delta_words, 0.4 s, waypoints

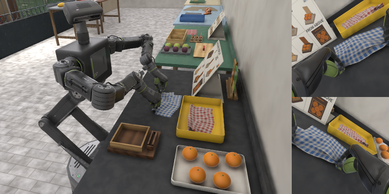R 38 684 1043, 6 98 16, 97 -2 -25, 0, tips 16 38 124, 16 53 125, 6 45 63, -11 43 56, -22 41 51. L 81 686 1225, -4 99 -17, -97 0 24, 0, tips 16 -37 123, 17 -50 123, 7 -45 63, -10 -43 56, -22 -42 51. Base. Camera 711, -1 51 86, 100 2 0

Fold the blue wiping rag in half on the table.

R right 0 tipaway 0t500508498i501492497m500500500r500500500l500500500 L right 0 tipaway 0t499502500i499494501m500501505r500501502l501501503 B500500500
